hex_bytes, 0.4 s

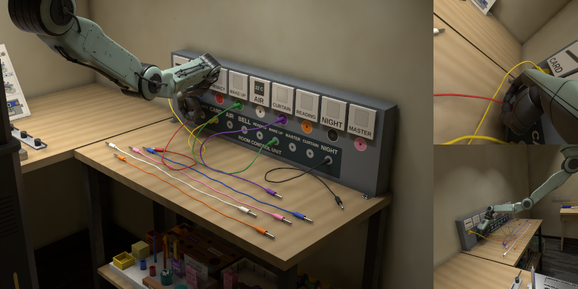R -94 762 2000, 11 99 9, -58 -1 81, 0, tips 22 47 128, 25 65 131, 8 54 76, -14 51 69. Camera 1620, 0 39 92, 100 0 0

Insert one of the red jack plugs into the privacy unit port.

7308268007C55FA6D5FF88008237F08077DE7EC800800800800800800
